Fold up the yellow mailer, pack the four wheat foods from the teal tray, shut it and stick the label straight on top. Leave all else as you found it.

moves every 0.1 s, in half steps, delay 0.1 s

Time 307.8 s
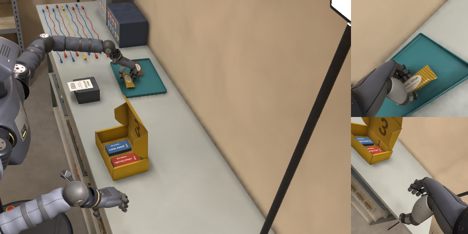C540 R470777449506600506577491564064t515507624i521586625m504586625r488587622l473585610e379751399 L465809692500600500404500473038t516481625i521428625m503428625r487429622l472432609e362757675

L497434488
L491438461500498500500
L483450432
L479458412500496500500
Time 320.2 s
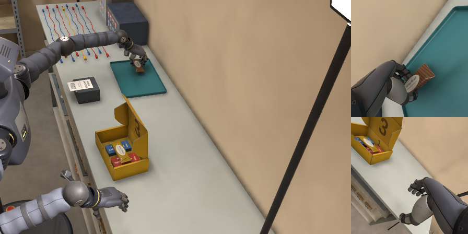C540 R470777449506600506577491564064t515507624i521586625m504586625r488587622l473585610e379751399 L476803725495597522403500476038t516480624i521427625m504428625r487430622l472431609e387751668

L479454427500498500500
L474462408500496500500
L474468399500496500500
L474474393498496501500t499488498r501502500
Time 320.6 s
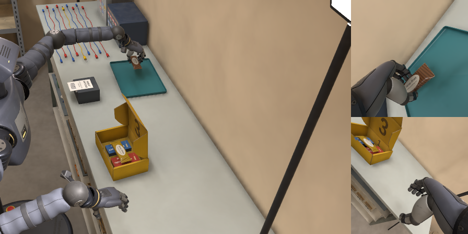C540 R470777449506600506577491564064t515507624i521586625m504586625r488587622l473585610e379752399 L471794709495597522404501474038t516480624i521427625m504428625r487430622l472431609e372748673

L473478391498496501500
L473482391499496502500
L471490392499496502500
L473492391498496501500
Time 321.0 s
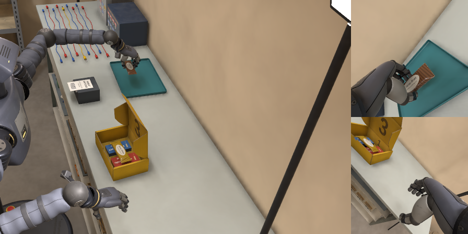C540 R470777449506600506577491564064t515507624i521586625m504586625r488587622l473585610e379752399 L465790686494597522404500471038t515480624i521427625m504428625r488429622l472431609e364749674

L473494391498496501500e494494500
L473494389e504490499
L473494389501498502500e510492499
L473494391499496502500e524486495
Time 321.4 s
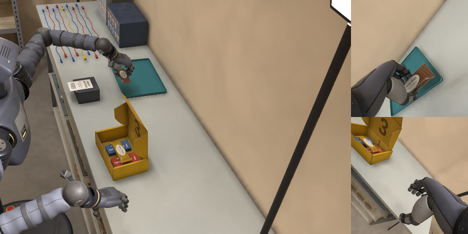C540 R470777449506600506577491564064t515507624i521586625m504586625r488587622l473585610e379751399 L459788663493597522405501469038t515480624i521427625m504428625r488429622l472431609e364748674

L473494391499496502500
L473492391498496501500
L473494391500496500500
L473496391
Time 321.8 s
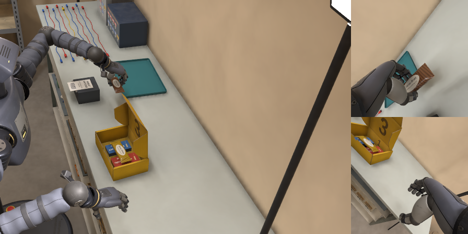C540 R470777449506600506577491564064t515507624i521586625m504586625r488587622l473585610e379752399 L453787640493597521406501466038t515480624i521427625m504428625r488429622l472431609e372744672

L471498392499496502500
L473500391e577468470
L473502391498496501500e584464460
L473502391500496500500e590464452
